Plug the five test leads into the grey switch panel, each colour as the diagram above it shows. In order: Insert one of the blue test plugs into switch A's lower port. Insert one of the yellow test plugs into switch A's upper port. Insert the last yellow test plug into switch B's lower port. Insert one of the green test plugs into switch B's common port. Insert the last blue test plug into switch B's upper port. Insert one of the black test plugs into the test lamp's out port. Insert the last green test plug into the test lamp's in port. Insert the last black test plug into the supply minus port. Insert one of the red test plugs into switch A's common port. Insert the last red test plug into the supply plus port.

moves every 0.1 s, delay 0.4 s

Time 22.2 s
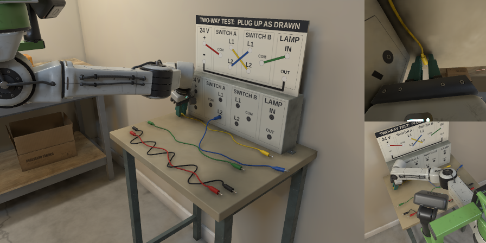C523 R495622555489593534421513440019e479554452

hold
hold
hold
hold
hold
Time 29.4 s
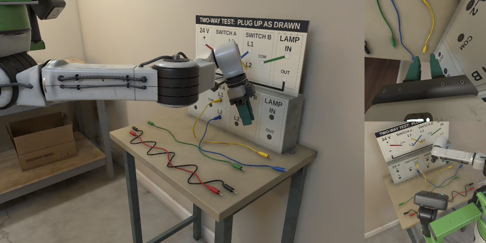C523 R555596467532594487547496588026e496540398

R507512500501506499500
R503507501501503500500
hold
hold
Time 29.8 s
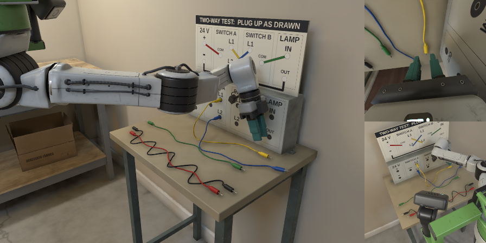C523 R564609463527594478572495570026e495547408

hold
hold
hold
hold
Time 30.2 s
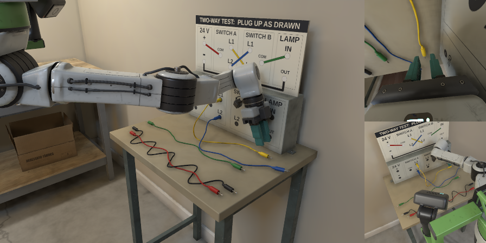C523 R566612463526594478576495565026e494549412

R501510498498500501500
R502520496497499502500
R501522496498499502500
R501517496498499502500
R501511497
R501505499
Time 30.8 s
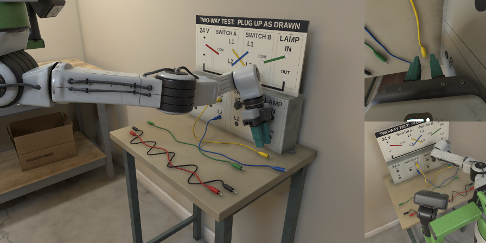C523 R566615462525594476576497565026e494550413

hold
hold
hold
R500500500500500500474
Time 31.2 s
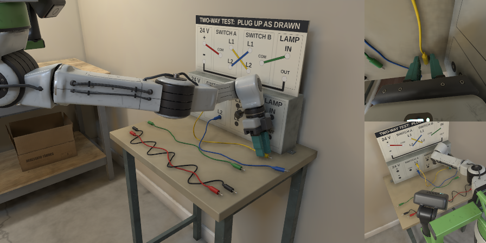C523 R567622461523594474575500566026e493554416

hold
hold
hold
hold
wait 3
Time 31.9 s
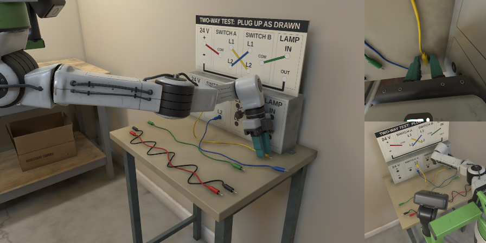C523 R567622461523594474575500566026e493554417

R497494500
R493485500500499500500
R489479500500494500500e505487478
R483479500500488500500e505485468
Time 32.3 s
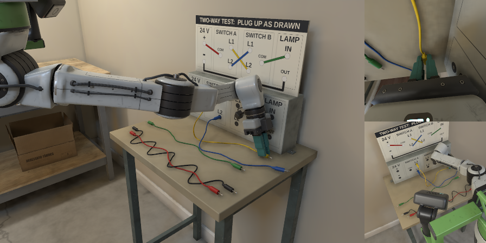C523 R567622461523594474575500566011e493554417

R478483502500481501500
R475488504500475501500
R475491508500471501500
R477493513500470500500e499494476
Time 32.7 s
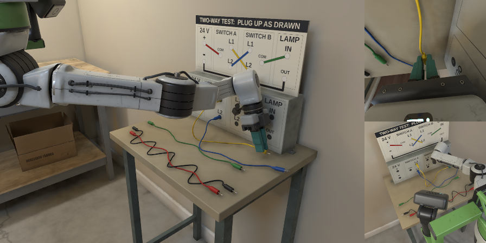C523 R565618461524594474574500568011e494551411

R480494519500470500500e500494487
R483495525500470501500e500495495
R485496528500470501500e501496501
R485496530500469500500e501495502
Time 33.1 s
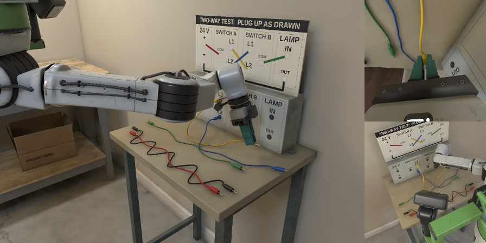C523 R556611462530594483549500587011e495548396

R485496529500470500500e501494503
R486496529500471500500
R489499528500473500500
R493504526500476501500
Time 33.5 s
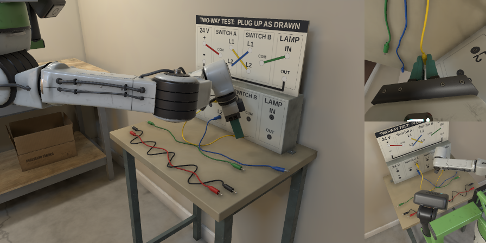C523 R547609471535594498506500600011e495546393

R499506524500480501500
R504507521500485500500
R506506516500491499500e500502514
R506504510501496500500e500499509
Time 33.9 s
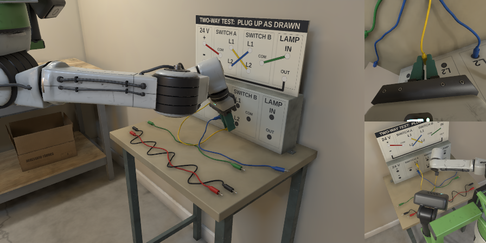C523 R540608485532594514457501591011e495544395

R504502505501498500500
R502501502
hold
hold
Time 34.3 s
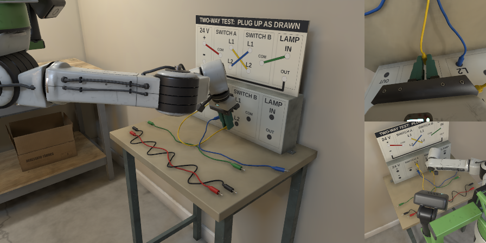C523 R541611494528594521438501578011e495546402

R500499499
hold
hold
hold
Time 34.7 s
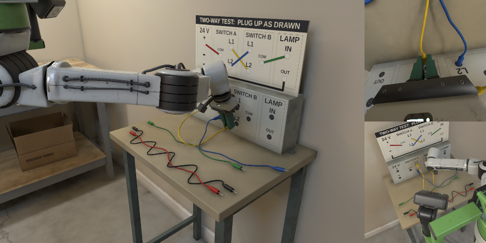C523 R542611496527594522436500577011e495546403

R503499502
R506499505499500501500
R507499507
R508498507500500500500
R511498508502501498500
R511498508
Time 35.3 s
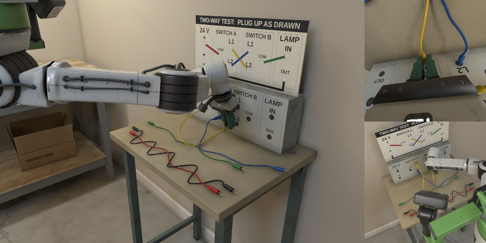C523 R543611496527594522436500577011e495546403

R510498507501500498500
R511498508
R508498506502500497500
hold
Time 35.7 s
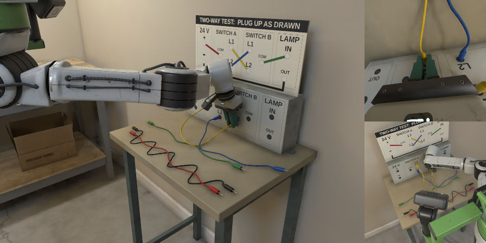C523 R546611499526594522437500578011e495546408

R503499502501500499500
R500499499
R500500499500500500500
hold
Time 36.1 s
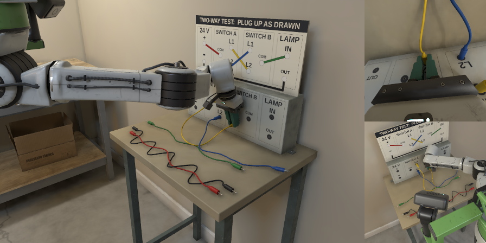C523 R547611500526594521437500577011e495546410

hold
R500500499500500500514
hold
hold
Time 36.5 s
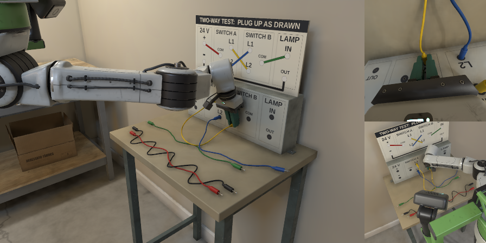C523 R547611500526594521437500577011e495546410

hold
hold
hold
R499498500
R495493496500502500500
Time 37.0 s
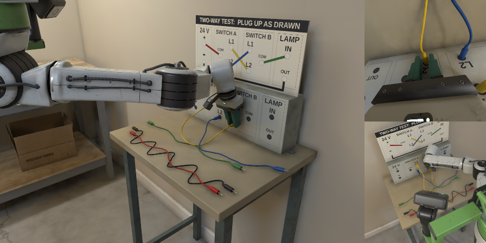C523 R548611500526594521437500577025e495546410

R491487490500505500500e501490485
R490484482500510499500e502489481
R490484476500515499500e501490477
R491488468500522500500e500493475
R492492463500527500500e500495477
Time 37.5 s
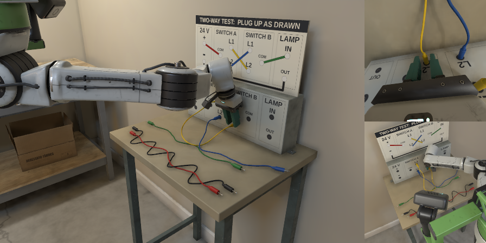C523 R546609499527594521438500579025e495546409

R493497461500530500500e499497478
R494500460500530500500
R494502459500530500500
R494503459500531500500
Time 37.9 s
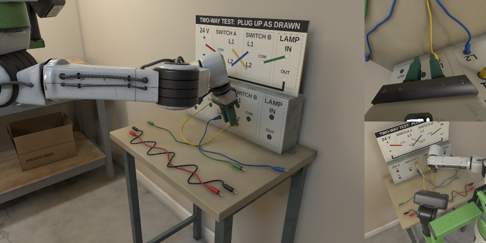C523 R542603487532594513461500592025e495542399

R494503460500531500500e497503483
R494503460500530500500e497502484
R494505461500530500500e496504483
R496507465500529501500e496507486
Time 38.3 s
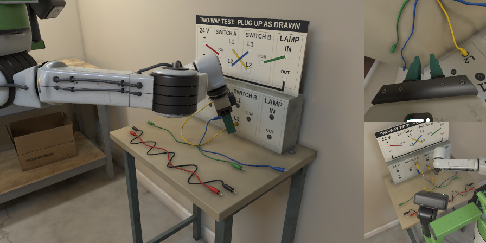C523 R539604469535594498506500600025e495542389

R500510472499526501500e497510493
R505513479499522500500e499510500
R507513487500516500500e500508503
R506510494500510500500
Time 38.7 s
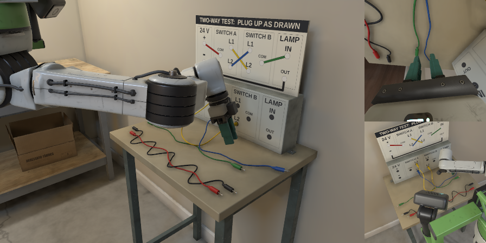C523 R537606452530594483549500587025e493544381

R504506498500505500500
hold
hold
R500499500
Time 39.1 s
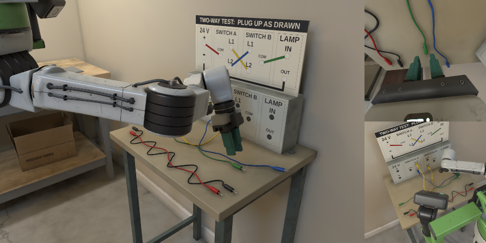C523 R539611444523594475572500569025e492548379

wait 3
R500510499500499499500
R501520499
R501523498500498500500
R502519498
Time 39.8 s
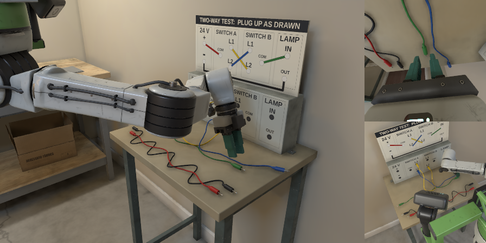C523 R540612444522594474574501567025e492549380

R501512498e499503499
R501505500
hold
R500500500
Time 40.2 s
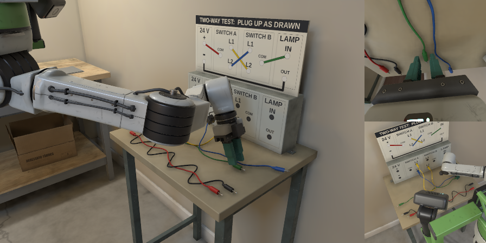C523 R541620444523594475573500569025e492553380

hold
hold
R500500500500500500474
hold
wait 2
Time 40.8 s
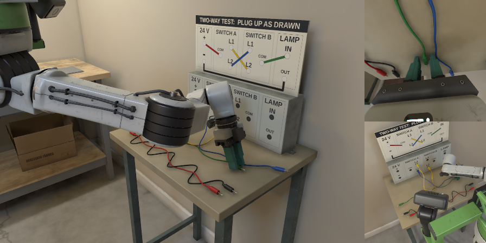C523 R541622443523594475573500569025e492554380

hold
hold
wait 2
R499497500500499500500
R498493501500498500500
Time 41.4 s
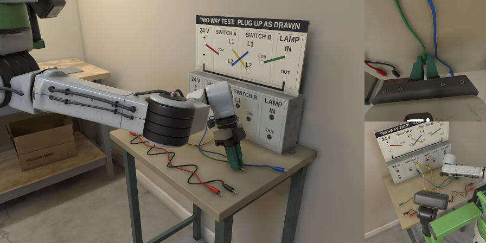C523 R541622443523594475573500569012e492554381

R499486503500495500500
R500479506500491500500
R501475510500485500500
R504474515500478500500e502481498
R507475519500474500500e503478501
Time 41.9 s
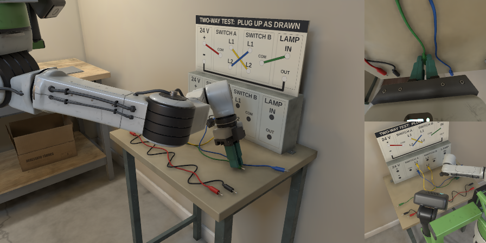C523 R541621444524594475572500570011e492553380

R508477522500471500500
R507481524500470501500
R506485527500470501500
R505488529500470500500e503491509
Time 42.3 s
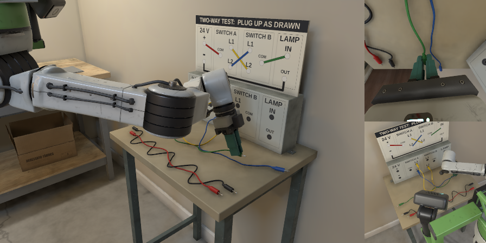C523 R541612447528594480558500581011e492547379

R504490531500469500500e502492509
R503491532500470500500e502495511
R504493531501471500500e503494512
R504497530500472500500
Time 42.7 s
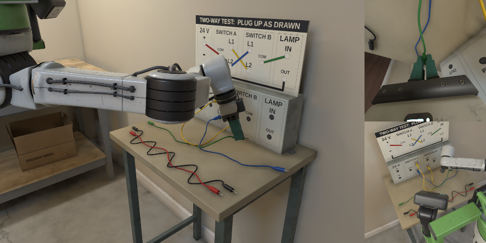C523 R544603457533594493519500598011e493541381

R505499527500474500500
R506502524500479500500
R508507519500485500500
R508507514500491500500
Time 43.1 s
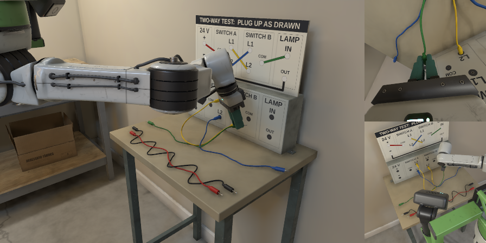C523 R546599472533594511468500595011e494538386

R507504510501495500500
R505502505
hold
hold
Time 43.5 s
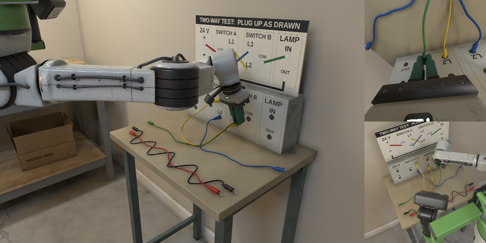C523 R548600482528594519442501582011e495539393

R500499500
hold
hold
hold
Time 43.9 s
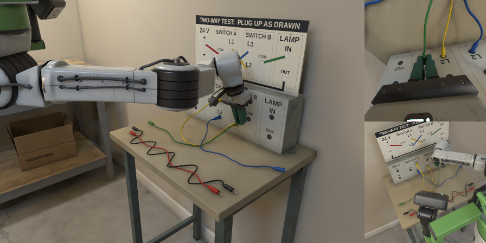C523 R551602485527594522437500578011e495541396

R503500502
R505499505499499500500
R507499507e500496511
R509499507500500499500e500498511
R510499508501500499500e499500509
R510498508502500499500e500501509
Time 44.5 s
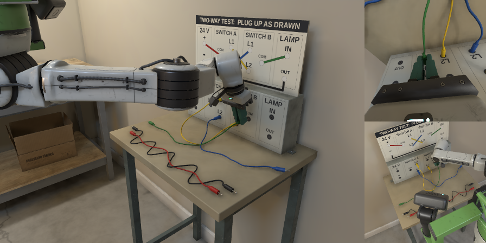C523 R552602486527594522437500578011e495541397

R509498508502500498500e501501509
R510497508
hold
hold
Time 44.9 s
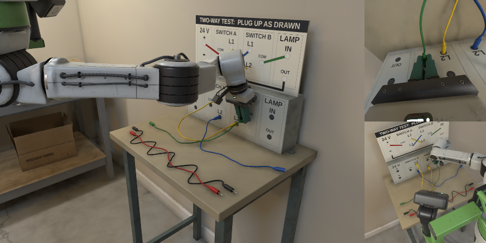C523 R554602488527594521436501577011e496540402

R503499503502500498500
R500499500501500499500
R499500500
hold
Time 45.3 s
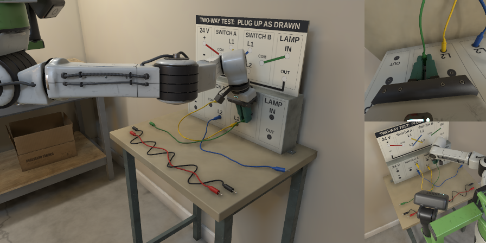C523 R556602489526594521436500577011e496540404

hold
R500500500500500500515
hold
hold
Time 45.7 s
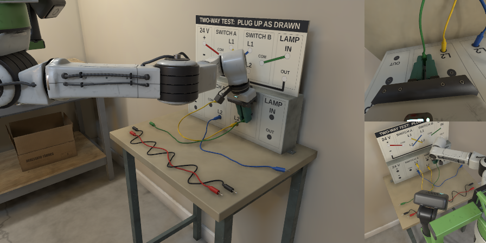C523 R556602489526594521437500577011e496540403

hold
hold
hold
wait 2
R499498499
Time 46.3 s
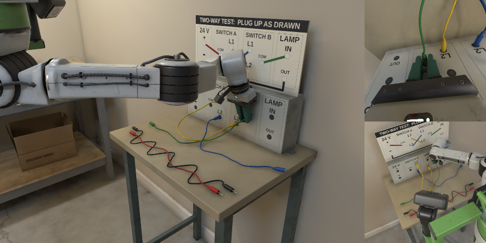C523 R556602489527594521437501577022e496540403

R497495498
R495491493500502500500
R492487486500505500500
R492485476500511500500
R495485465500518500500e498489471
R501491457500523500500e497491470
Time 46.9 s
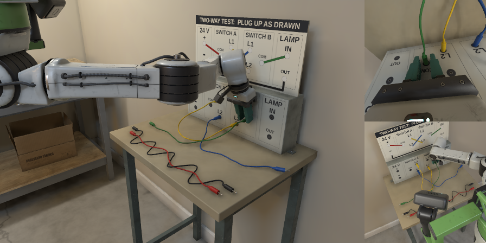C523 R555601489527594521437501577026e496540402

R509499452500527500500e497496473
R517506450500530500500e497502479
R522509451500531500500e498503486
R524512454500530500500
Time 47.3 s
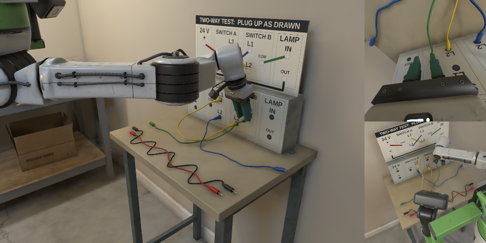C523 R553595479530594517450500587026e495536392

R524515457500529500500
R522520463500526500500
R519525473499523500500e500513508
R515525483499518500500e502512514
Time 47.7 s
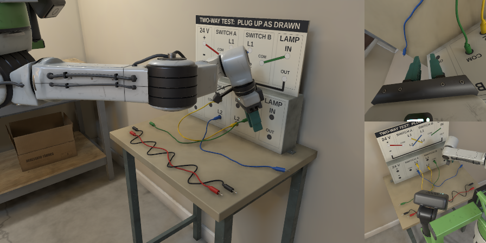C523 R559597458534594503491500600026e494536383

R511521491500512499500e502511512
R507513496500507499500
R502506499
R500501500500501500500
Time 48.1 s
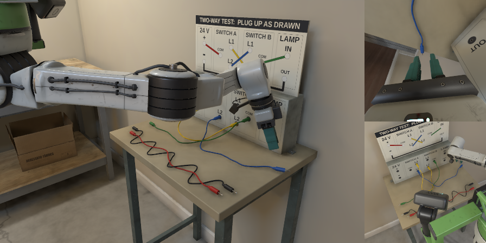C523 R569605442532594489531500595026e494542384

hold
hold
hold
hold
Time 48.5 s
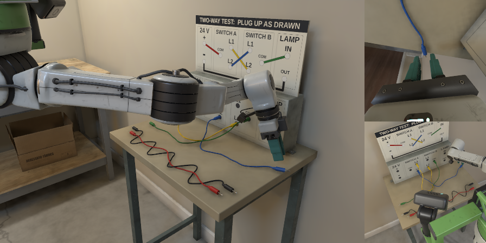C523 R573612440531594485542500591026e494545387

hold
R501509499500498500500
R501519498500497500500
R501523498500497500500
R502519498500497500500
R502511499
